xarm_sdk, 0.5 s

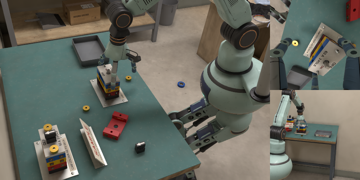R 475 150 84, 0 0 -100, 93 37 0, 138, tips 0 -77 147, 66 38 147, -67 39 147. Camera 505 1014 796, -9 -73 -68, -100 5 9
arm.set_servo_cartesian([475.1, 150.0, 83.8, 179.8, 0.1, 111.5])
arm.set_gripper_position(824)
arm.move_thumb(0.0, -76.9, 147.1)
arm.move_index(66.4, 38.3, 146.7)
arm.move_middle(-66.8, 38.6, 146.7)

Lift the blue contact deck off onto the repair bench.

arm.set_servo_cartesian([475.1, 150.0, 83.6, 179.8, 0.1, 111.5])
arm.set_gripper_position(646)
arm.move_thumb(0.0, -72.9, 147.1)
arm.move_index(48.9, 28.1, 149.5)
arm.move_middle(-51.2, 29.9, 148.7)
